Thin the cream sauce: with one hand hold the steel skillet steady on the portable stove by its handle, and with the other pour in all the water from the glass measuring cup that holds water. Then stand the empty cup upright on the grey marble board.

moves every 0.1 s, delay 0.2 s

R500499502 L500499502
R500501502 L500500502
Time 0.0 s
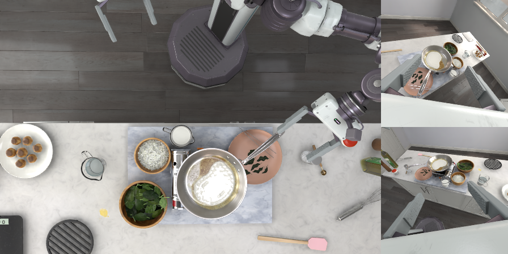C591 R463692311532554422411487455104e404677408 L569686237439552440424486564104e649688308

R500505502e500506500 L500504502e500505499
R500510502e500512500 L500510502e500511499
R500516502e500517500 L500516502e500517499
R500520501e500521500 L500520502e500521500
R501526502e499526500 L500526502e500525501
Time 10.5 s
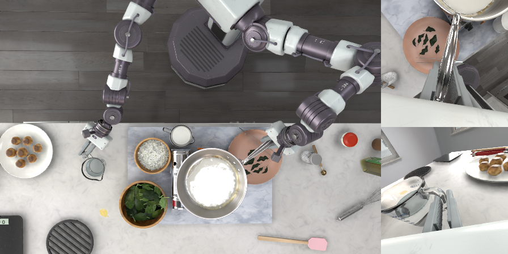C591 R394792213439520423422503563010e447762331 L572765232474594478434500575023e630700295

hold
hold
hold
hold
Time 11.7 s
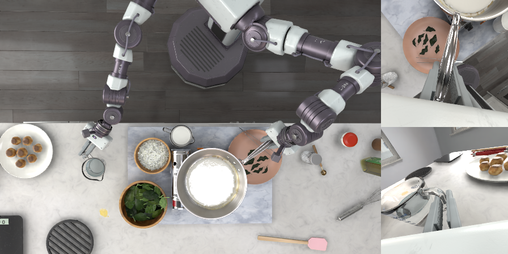C591 R394792213439520423422504563009e447762331 L572765232474594478434500575023e630700295

hold
hold
hold
hold
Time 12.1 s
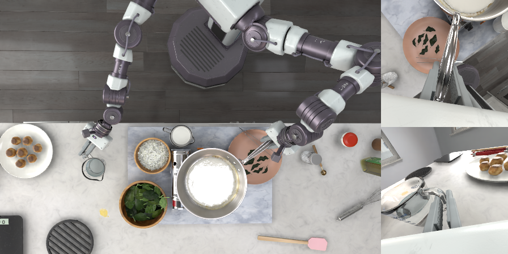C591 R394792213439520423422504563009e447762331 L572765232474594478434500575023e630700295

hold
hold
hold
hold
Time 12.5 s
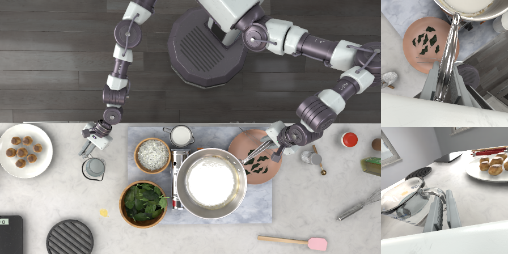C591 R394792213439520423422504563009e447762331 L572765232474594478434500575023e630700295

hold
hold
hold
hold
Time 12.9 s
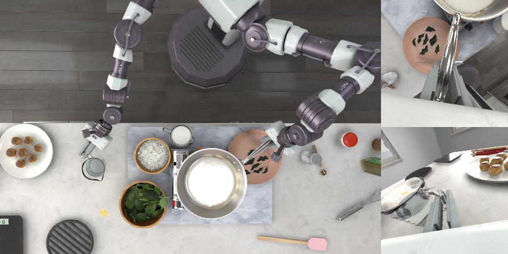C591 R394792213439520423422504563009e447762331 L572765232474594478434500575023e630700295

hold
hold
hold
hold
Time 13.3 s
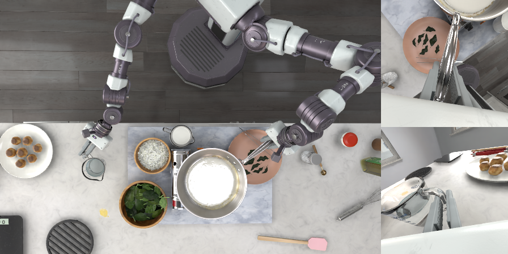C591 R394792213439520423422504563009e447762331 L572765232474594478434500575023e630700295

hold
hold
hold
hold
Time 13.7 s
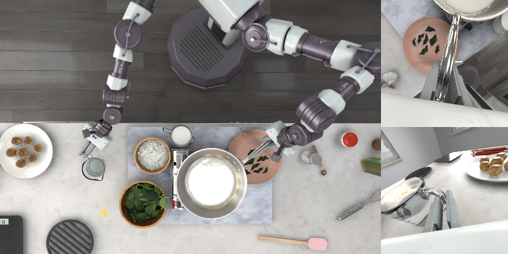C591 R394792213439520423422504563009e447762331 L572765232474594478434500575023e630700295

hold
hold
hold
hold
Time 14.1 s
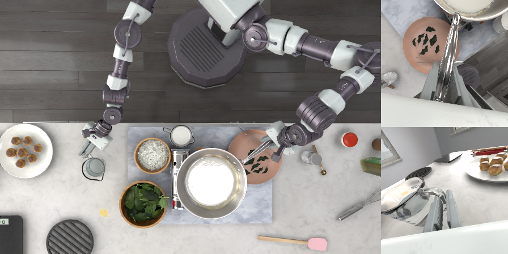C591 R394792213439520423422504563009e447762331 L572765232474594478434500575023e630700295

hold
R499502505503500501500
R500499505502500500500
R501494505501500497500
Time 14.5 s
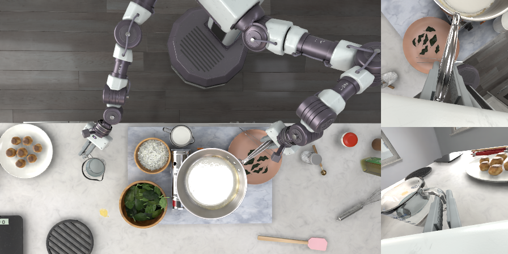C591 R394792213439520423422504563009e447762331 L572765232474594478434500575023e630701295

R503487505500500495500
R506475505498499493500
R508463504496499493500
R512455503496497495500
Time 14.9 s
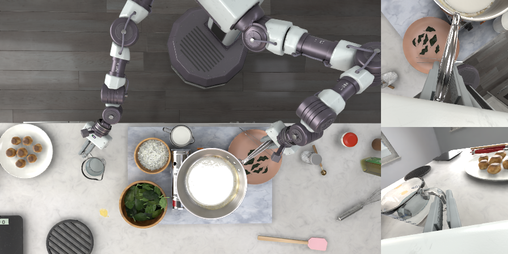C591 R394790214440524424422506563009e442757333 L572765232474594478434500575023e631701296

R516452502497496498500
R519451501498495499500
R523453499499494499500
R528456497499492499500
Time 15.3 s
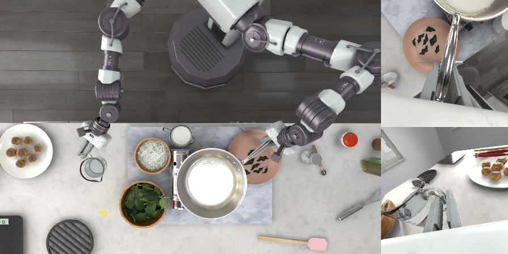C591 R400772215445525420420511558009e436747337 L572765232474594478434500575023e631701296

R534459495498490499500
R540464493498488499500
R545470491498486499500
R550478489499485499500
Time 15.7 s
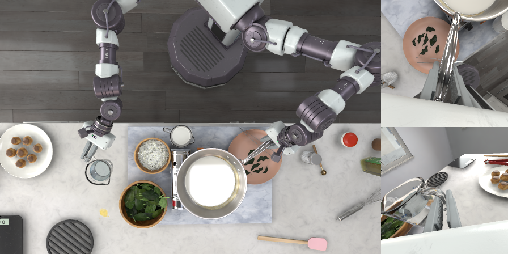C591 R410759213454525415414511549009e435738339 L572765232474594478434500575023e630701296

R553484489499484499500
R556489488499484499500
R556491488498483499500
R558493487499483499500
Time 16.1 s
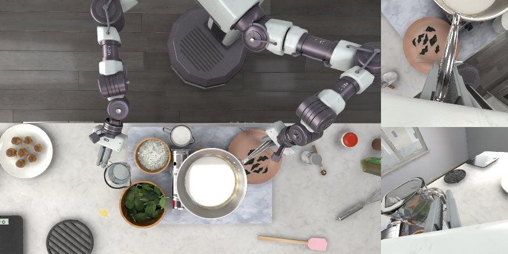C591 R430751208473525407405511531009e437734338 L572765232474594478434500575023e630701296

R556493488499483499500
R557493488499483499500
R555493489499484499500
R553493490499485502500
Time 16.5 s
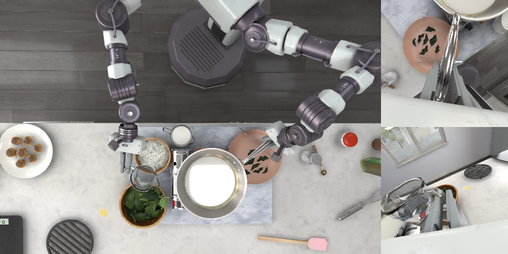C591 R455749202497525403401511505009e442734333 L572765232474594478434500575023e630700296

R547491492499487505500
R537491495498490510500
R528490498498493514500
R520489500497495516500
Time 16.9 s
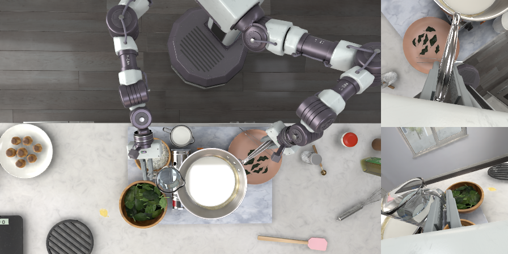C591 R474747198513525404401503487009e451732329 L572765232474594478434500575023e630700296

R516489501497497515500
R512490501497498513500
R510492501497499511500
R506492502498499508500
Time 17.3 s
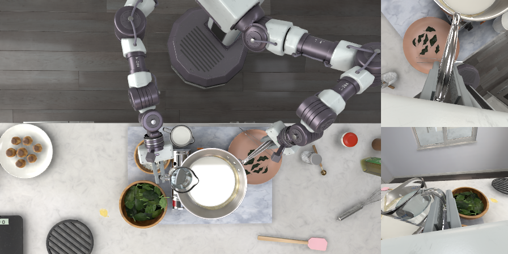C591 R480744197513525404403483483009e456728328 L572765232474594478434500575023e630700296

R504495503499499505500
hold
R501497502499500500500
R500497502
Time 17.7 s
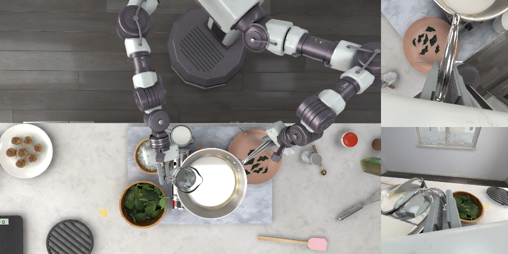C591 R482743197511525404406471482009e457726327 L572765232474594478434500575023e630700296

hold
hold
hold
hold
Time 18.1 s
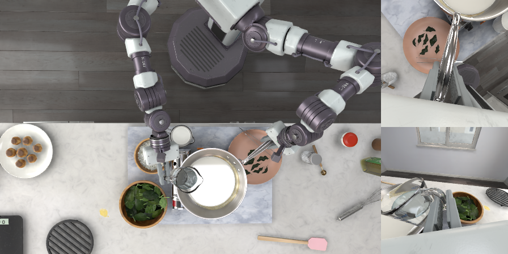C591 R482743196511524404406471482009e457726327 L572765232474594478434500575023e630700296

R500497504
hold
hold
hold
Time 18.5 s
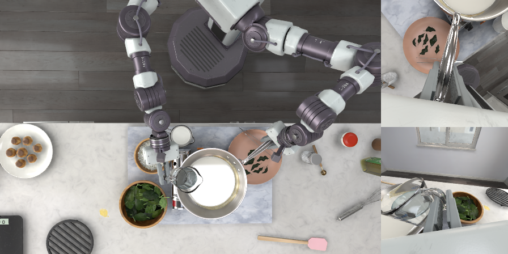C591 R482743197511524404406471482009e457726328 L572765232474594478434500575023e630700296

hold
hold
hold
hold
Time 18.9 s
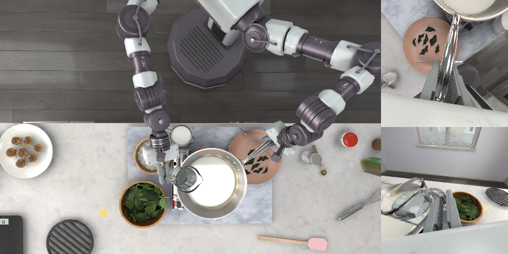C591 R482742197511524404406471482009e457726328 L572765232474594478434500575023e630700296

hold
hold
hold
R502496503499500501500
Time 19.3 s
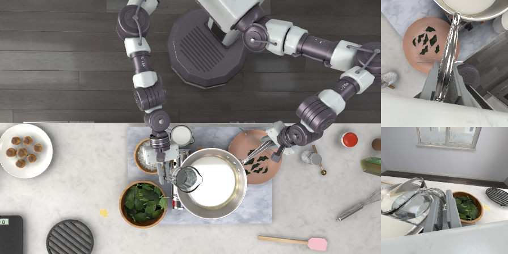C591 R482742197511524404406471482009e457726328 L572765232474594478434500575023e630700296

R503494503499499504500
R505492502498498508500
R505490502498498510500
R506490502497498511500
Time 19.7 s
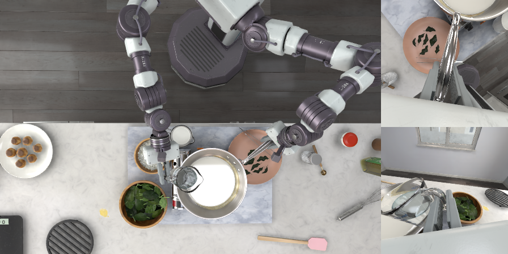C591 R483741197511524403408465481009e458724328 L572765232474594478434500575023e630700296

R505490502497498510500
R504492502497498508500
R504492502498498507500
R504493502498499506500
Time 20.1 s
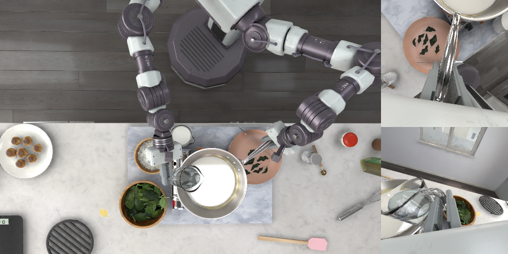C591 R485739196510522403414452480009e460721327 L572765232474594478434500575023e630700296

R504493502498499506500
R503494502498499506500
R503494502498499506500
R503494503498499505500
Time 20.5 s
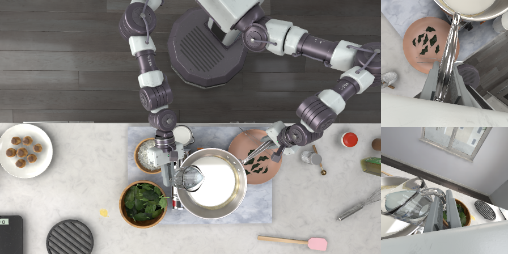C591 R486737196509521403421442480009e461720327 L572765232474594478434500575023e630700296

R503494503498499505500
R503494502498499506500
R504495502498498506500
R504495502498498506500
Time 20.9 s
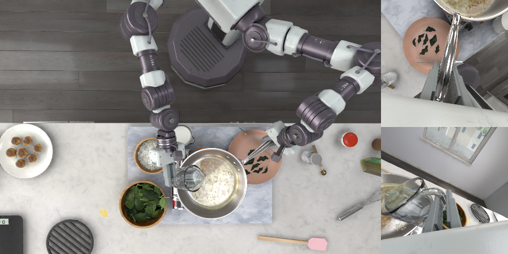C591 R487736196509520402426436480009e463718327 L572765232474594478434500575023e630700296

R503495503498499506500
R503495502498499506500
R504495502498499506500
R504495502498499505500
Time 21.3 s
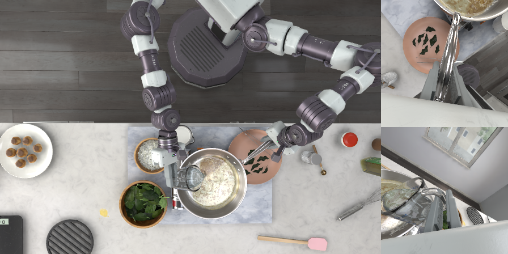C591 R489735196509519402432429480009e464717327 L572765232474594478434500575023e630700296

R504496503497499506500
R504497503497498506500
R504497502498498506500
R504496502498499506500
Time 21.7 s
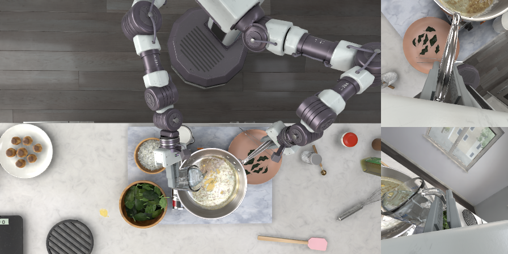C591 R490734196509517402439423481009e465717327 L572765232474594478434500575023e630700296

R504496502498499506500e504505497
R504497503497499506500e502506496
R503497503498499506500e501507497
R504498503498499506500
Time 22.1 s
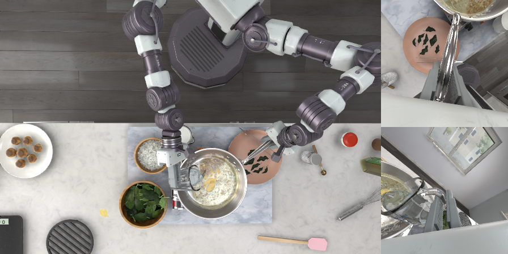C591 R492734196509515402447417483009e465717327 L572765232474594478434500575023e630700296

R505497503498499506500
R505498503497498506500
R505498503497498506500
R505499503497499506500e502506497
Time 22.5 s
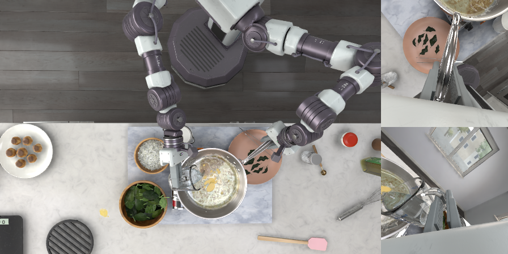C591 R493734196510513401454413484009e465717327 L572765232474594478434500575023e630701296

R506499503498499506500e501507497
R506498503498499506500e501507497
R505498503497498506500e501506497
R505499504497499506500e502505498
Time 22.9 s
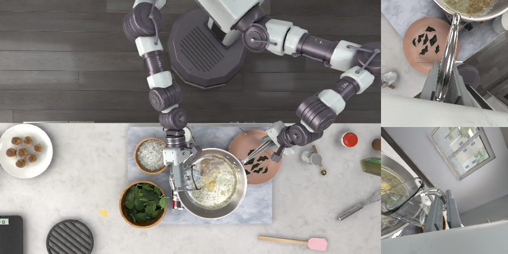C591 R495734196510511401462408486009e465718327 L572765232474594478434500575023e630700296

R505499504497499506500
R506499504497499506500
R507499503497498507500
R507499504497498508500e502505497
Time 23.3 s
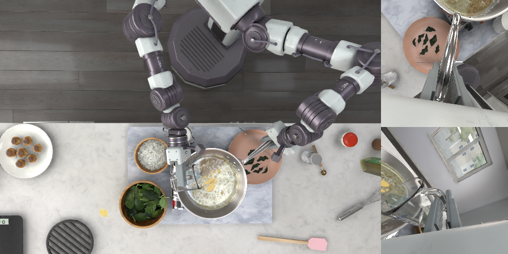C591 R498734196511508401472405489009e465719327 L572765232474594478434500575023e630700296

R507498504497498508500e501507497
R508497505496498508500e500508497
R510496505496498509500e501507497
R511495506495498510500e502504498
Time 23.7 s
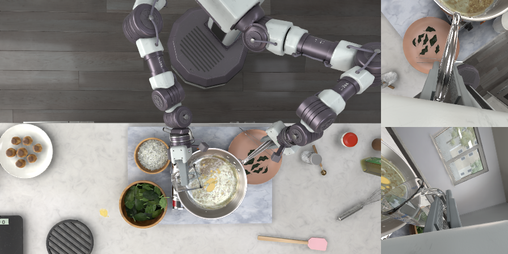C591 R500734197513506401482402492009e465720326 L572765232474594478434500575023e630701296

R512495506495498511500e505501498
R512495507495498511500e504501498
R512494507495498510500e503503497
R509495506496498508500e502503498
